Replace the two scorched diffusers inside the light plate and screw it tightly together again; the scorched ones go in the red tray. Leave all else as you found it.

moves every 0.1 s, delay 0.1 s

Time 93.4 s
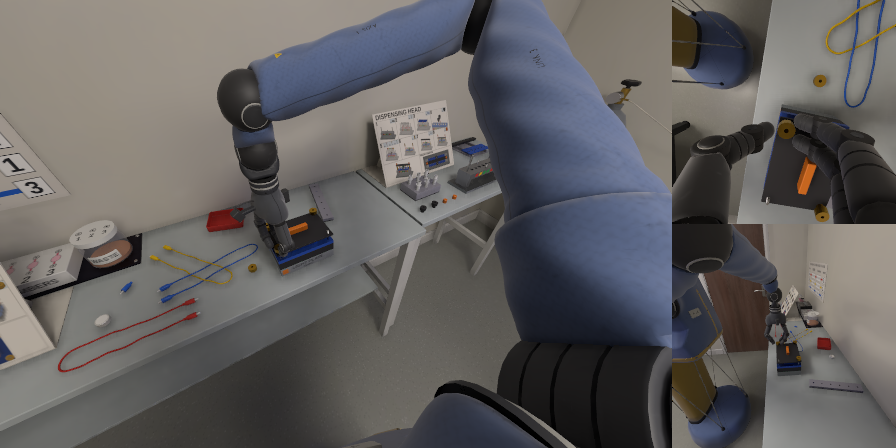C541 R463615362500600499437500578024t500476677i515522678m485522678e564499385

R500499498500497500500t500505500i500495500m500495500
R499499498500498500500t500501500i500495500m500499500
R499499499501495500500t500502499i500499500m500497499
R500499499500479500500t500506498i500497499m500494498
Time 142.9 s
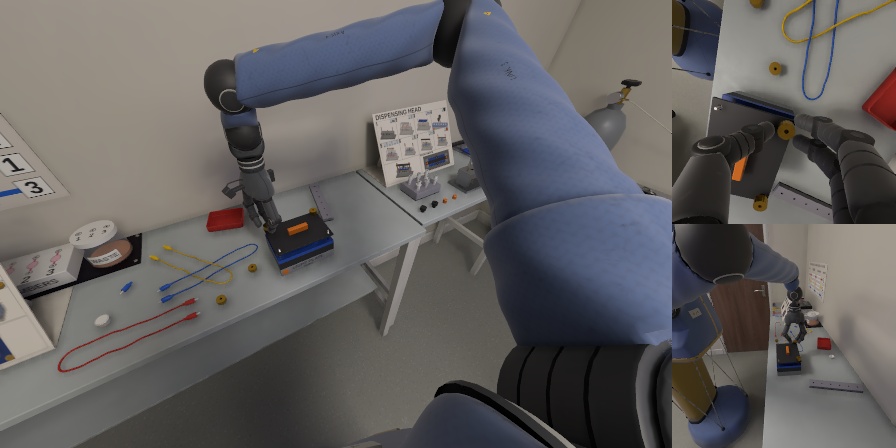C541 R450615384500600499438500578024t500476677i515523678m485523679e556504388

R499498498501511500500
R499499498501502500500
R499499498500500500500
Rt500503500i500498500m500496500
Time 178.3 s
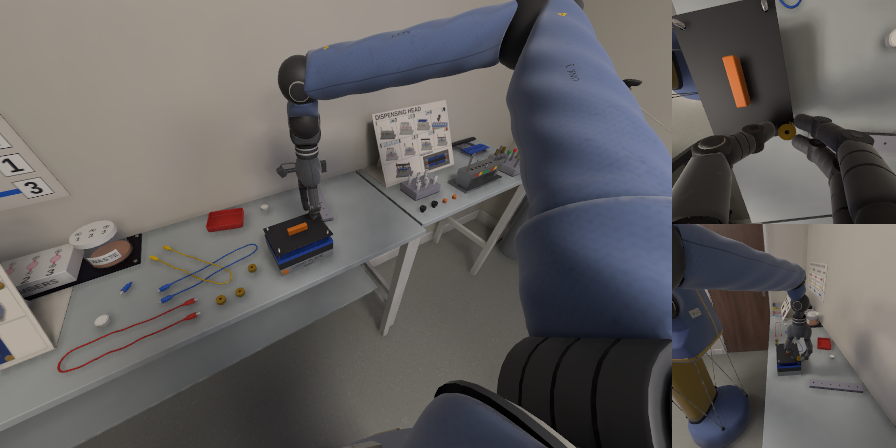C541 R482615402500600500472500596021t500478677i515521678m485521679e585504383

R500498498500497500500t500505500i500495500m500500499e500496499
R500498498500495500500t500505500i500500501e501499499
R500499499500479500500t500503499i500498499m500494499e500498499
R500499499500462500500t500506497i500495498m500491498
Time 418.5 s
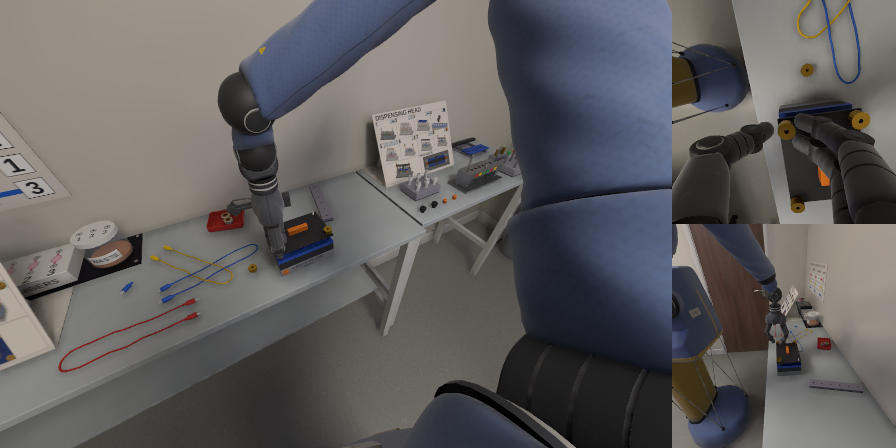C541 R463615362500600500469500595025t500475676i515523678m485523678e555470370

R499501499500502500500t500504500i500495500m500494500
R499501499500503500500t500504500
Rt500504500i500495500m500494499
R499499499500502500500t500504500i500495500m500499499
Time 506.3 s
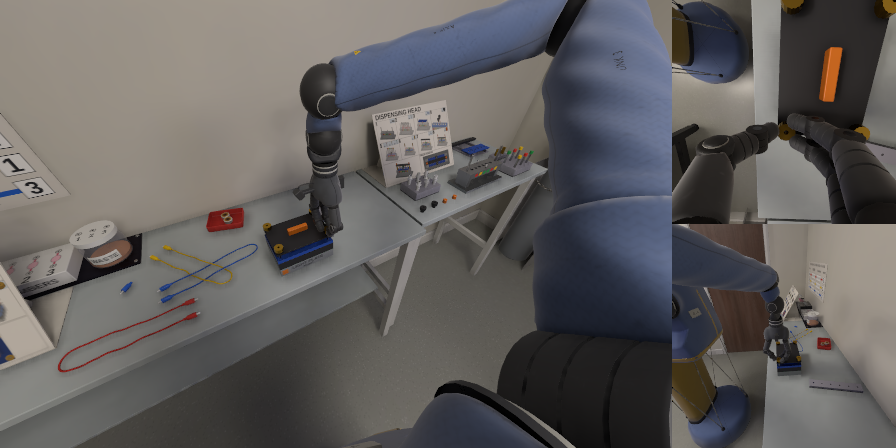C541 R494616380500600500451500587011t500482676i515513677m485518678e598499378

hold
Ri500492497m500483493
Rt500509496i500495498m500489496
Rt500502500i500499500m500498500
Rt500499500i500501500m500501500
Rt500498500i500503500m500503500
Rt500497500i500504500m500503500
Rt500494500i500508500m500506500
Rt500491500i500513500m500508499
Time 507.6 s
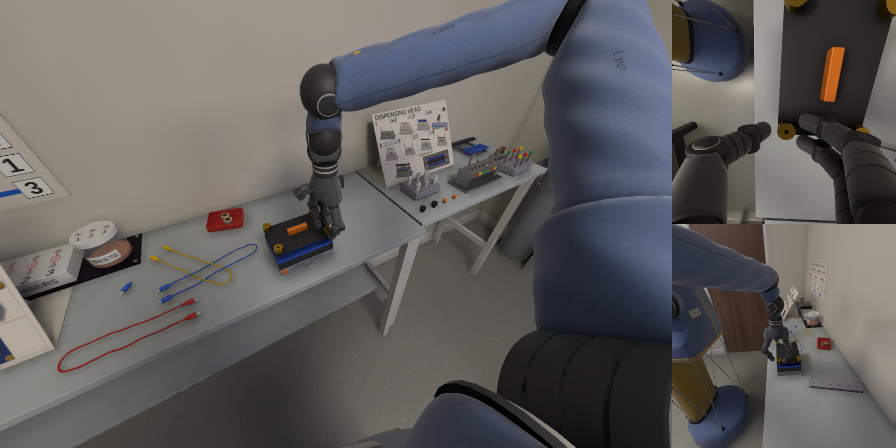C541 R494616380500600500451500587034t500472676i515529678m485528678e597499378

Rm500499500
R499495498i500499500
R499487498
R500480498e505491494
R500475498e505485491
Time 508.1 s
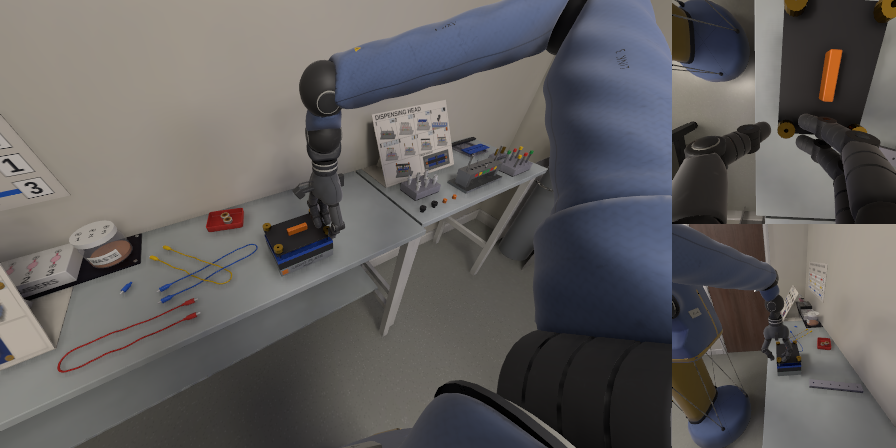C541 R494613380500600500450500587034t500471676i515528678m485527678e598498377

R501470496t500492500i500507500m500508500e506479487
R504464492t500484500i500516500m500516500e509478485
R507458489t500483500i500517500m500517500e513481484
R508455487m500512500e515482483
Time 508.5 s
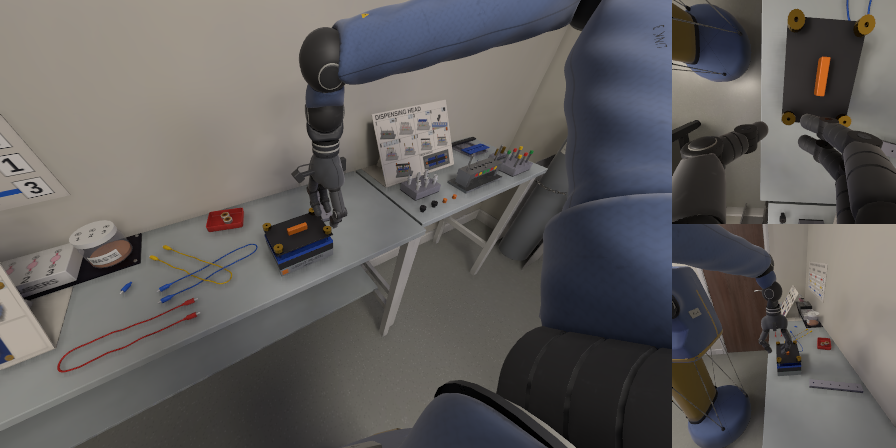C541 R495601379500600500450500587046t500465676i515533678m485533678e600489371

R508459487e513481482
R505469490e508477481
R503480494e504480484
R501490497e502490492
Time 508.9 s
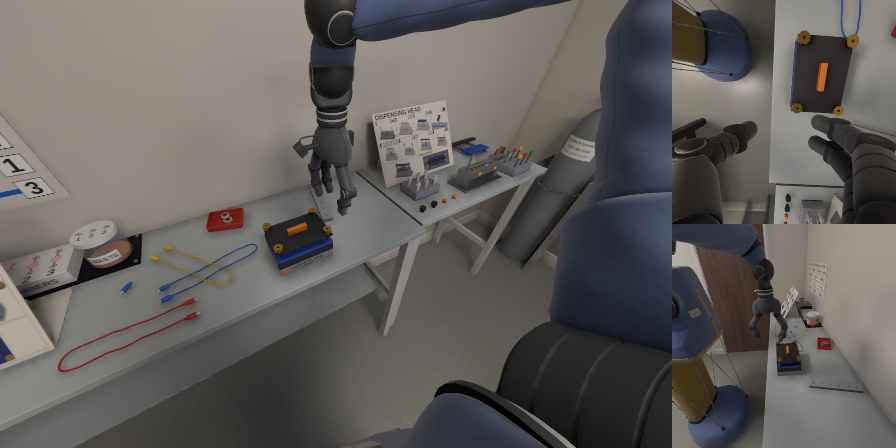C541 R499584374500600501450499587069t500453676i515545678m485545678e605479363

hold
hold
hold
hold
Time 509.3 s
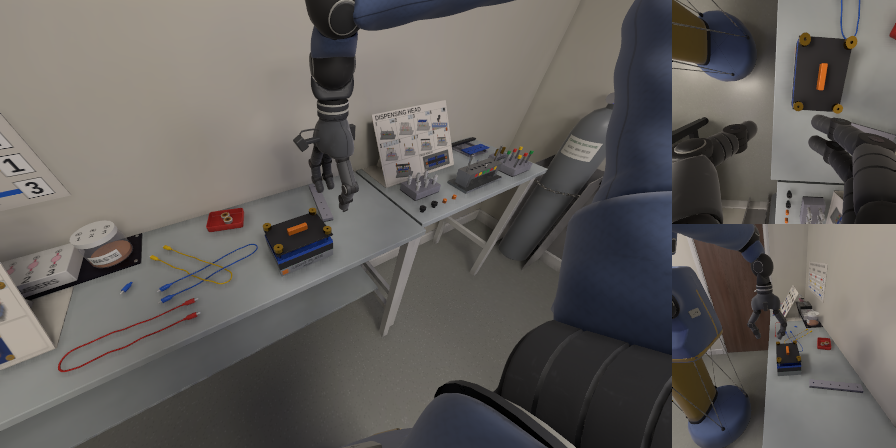C541 R499582374500600500450500587069t500453676i515545678m485545678e605476361

hold
hold
hold
hold
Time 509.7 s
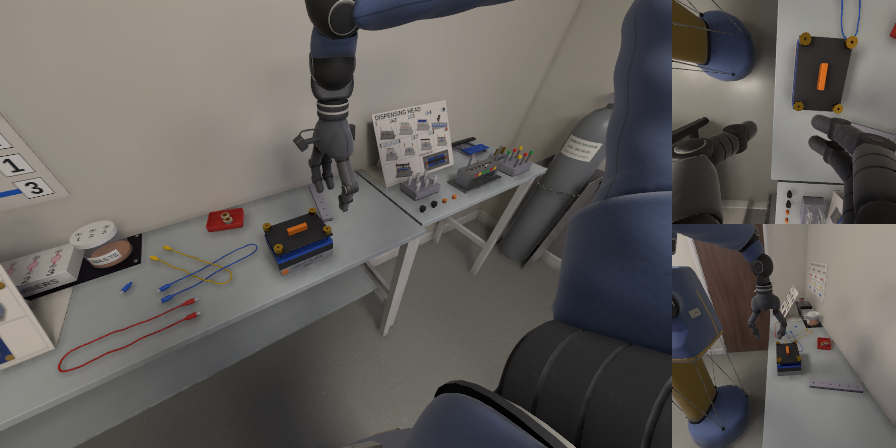C541 R499582374500600500450500587069t500453676i515545678m485545678e605476361

hold
hold
hold
hold
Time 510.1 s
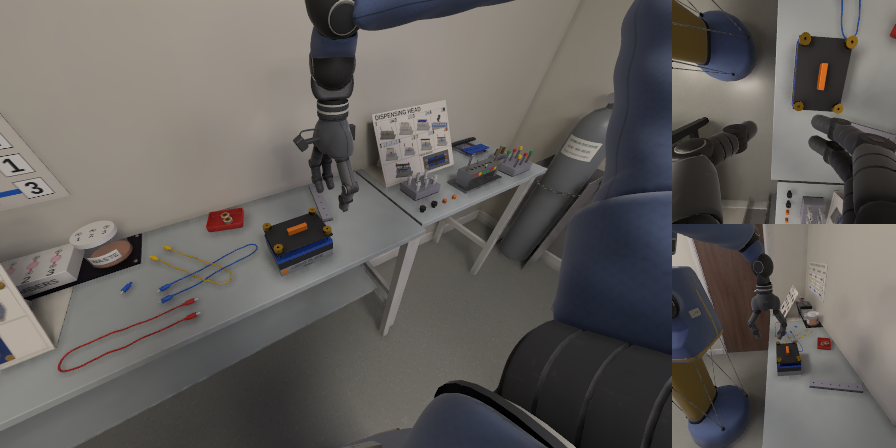C541 R499582374500600500450500587069t500453676i515545678m485545678e605476361

done
